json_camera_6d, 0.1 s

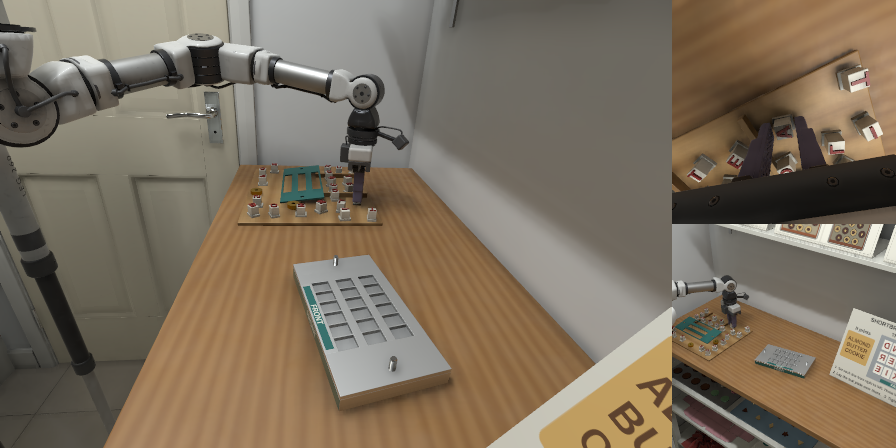R 51 -69 796, -5 89 46, -13 45 -89, 26. Base. Camera 329, 5 -89 -45
{"arm": {"position": [0.051, -0.069, 0.796], "rotation": [0.991, 0.100, -0.093, -0.128, 0.447, -0.885], "gripper": 0.026}, "base": [0.000, 0.000, 0.000]}

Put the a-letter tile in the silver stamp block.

{"arm": {"position": [0.051, -0.066, 0.798], "rotation": [0.991, 0.098, -0.090, -0.125, 0.447, -0.886], "gripper": 0.000}, "base": [0.000, 0.000, 0.000]}
